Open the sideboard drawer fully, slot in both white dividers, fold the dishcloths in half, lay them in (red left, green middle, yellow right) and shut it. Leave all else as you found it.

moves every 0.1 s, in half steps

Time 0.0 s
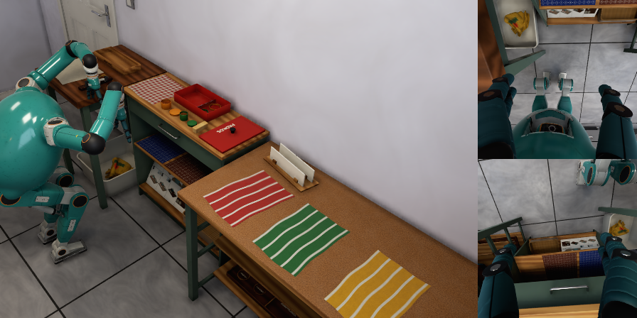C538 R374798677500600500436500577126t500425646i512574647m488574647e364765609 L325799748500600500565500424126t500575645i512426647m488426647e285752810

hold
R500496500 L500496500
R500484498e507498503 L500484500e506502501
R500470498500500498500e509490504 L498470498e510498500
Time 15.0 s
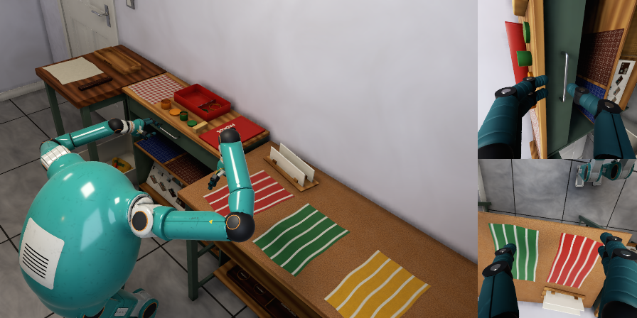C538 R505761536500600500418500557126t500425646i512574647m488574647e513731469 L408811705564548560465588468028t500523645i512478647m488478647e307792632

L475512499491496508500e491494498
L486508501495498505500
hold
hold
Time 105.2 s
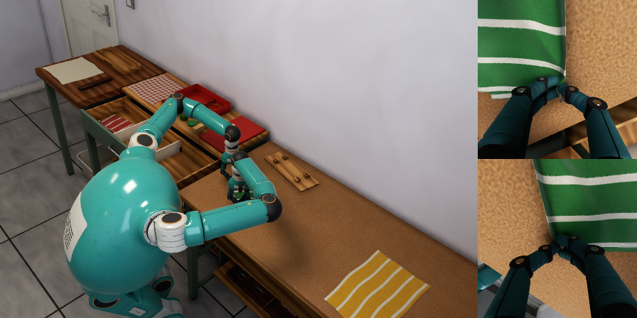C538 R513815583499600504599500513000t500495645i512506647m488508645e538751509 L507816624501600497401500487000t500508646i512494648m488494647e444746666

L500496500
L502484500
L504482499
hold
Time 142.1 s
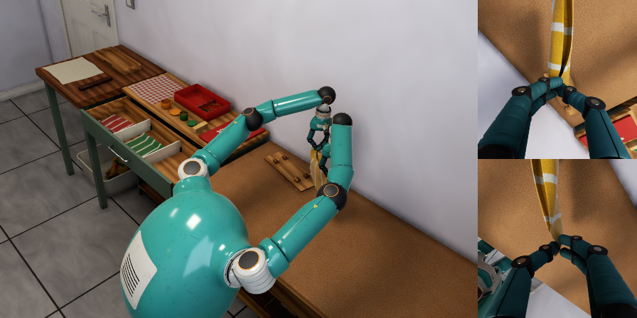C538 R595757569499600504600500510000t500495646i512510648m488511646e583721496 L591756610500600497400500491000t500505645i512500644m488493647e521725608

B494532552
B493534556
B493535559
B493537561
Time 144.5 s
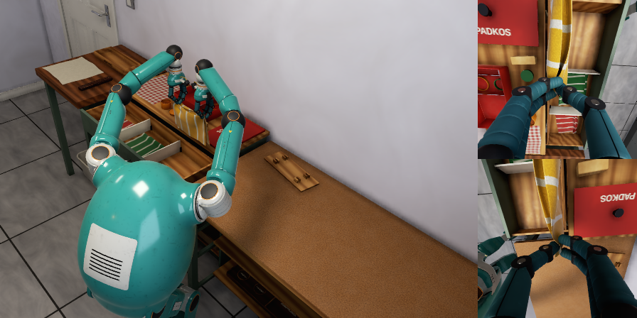C538 R471757658497600503572500570000t500495646i512510648m488511646e507721593 L442756687503600498428500431000t500505645i512500644m488492647e389725641

hold
hold
hold
hold
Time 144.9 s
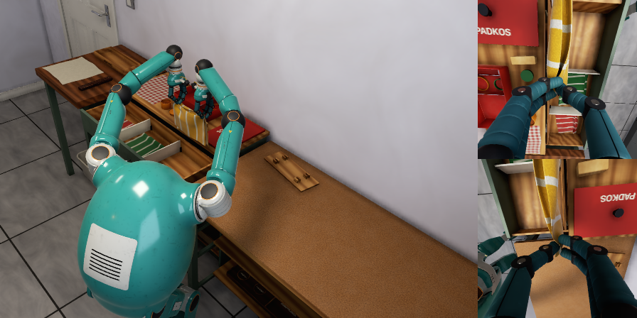C538 R471757658497600503572500570000t500495646i512510648m488511646e507721593 L442756687503600498428500431000t500505645i512500644m488492647e389725641

hold
hold
hold
hold
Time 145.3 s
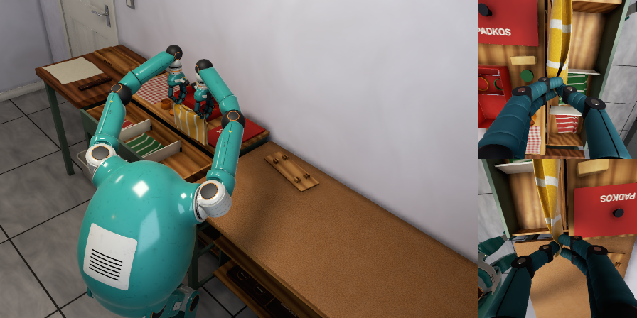C538 R471757658497600503572500570000t500495646i512510648m488511646e507721593 L442756687503600498428500431000t500505645i512500644m488492647e389725641

hold
hold
hold
hold
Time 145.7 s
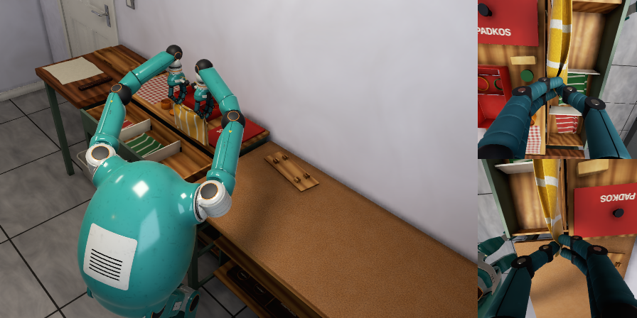C538 R471757658497600503572500570000t500495646i512510648m488511646e507721593 L442756687503600498428500431000t500505645i512500644m488492647e389725641

hold
hold
R500522500 L500522500
R500550502 L500548500
R501580506 L499578504
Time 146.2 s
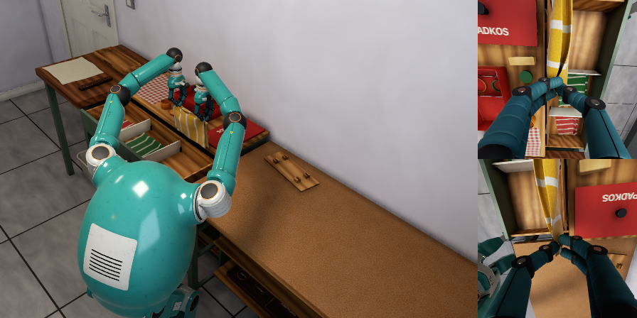C538 R471762658497600503572500570000t500495646i512510648m488511646e509724593 L442761687502600498428500431000t500505645i512500644m488492647e387727642

R499598506 L497598505500498500500
R499608506500498500500 L498608502
R501608504e522550508 L498606502e473542510
R503602504 L499600504
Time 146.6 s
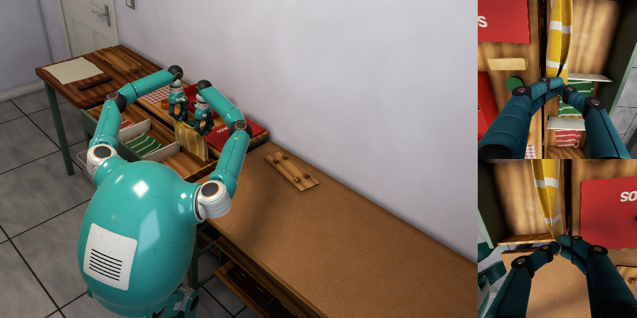C538 R471784659497600503571500570000t500495646i512510648m488511646e515735595 L442783688502600498429500430000t500505645i512500644m488492647e381738645

R503596504500500500500 L500596502
R500586502 L500586500
R496574499 L495574497500498500500
R487562488 L485562487
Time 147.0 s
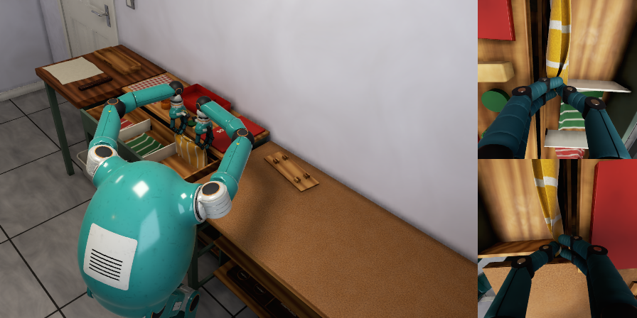C538 R471801659497600502571500570000t500495646i512510648m488511646e517745596 L442800688502600498429500430000t500505645i512500644m488492647e379746646

R474552475 L474552475
R464544467e506514499 L466542466
R461540461500500498500 L461538461
R459536461 L459536460
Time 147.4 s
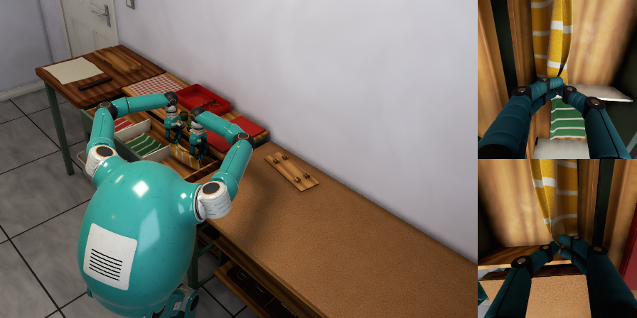C538 R464812652498600503571500570000t500495646i512510648m488511646e518749596 L435812681502600498429500429000t500505645i512500644m488492647e369750645

R459538461 L459538460
R459538460 L459538460
R459540460 L459538460e452498484
R460540463 L461538461
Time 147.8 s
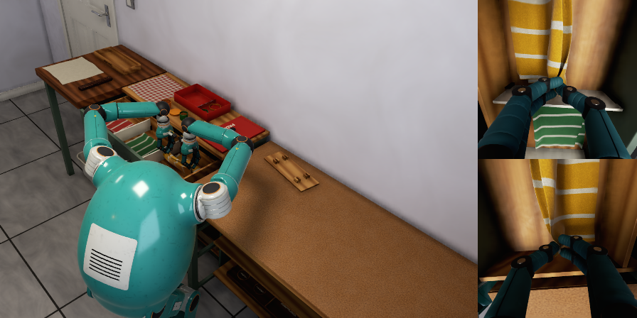C538 R456819644498600502571500570000t500495646i512510648m488511646e517754597 L427819674502600498429500429000t500505645i512500644m488492647e357751642

R462540465 L464538463
R467538468 L467538468
R472536473 L472536473
R477536476e488514502 L477536476
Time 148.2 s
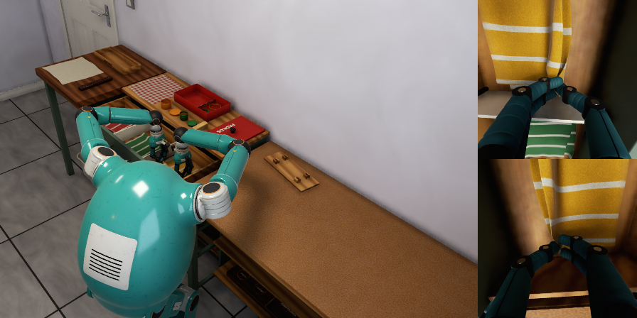C538 R448829636498600502571500570000t500495646i512510648m488511646e514758597 L419828665503600498429500429000t500505645i512500644m488492647e350752638

R479534480 L477534478
R482528483 L482526483
R487520488 L487520488
R492510493 L494510493
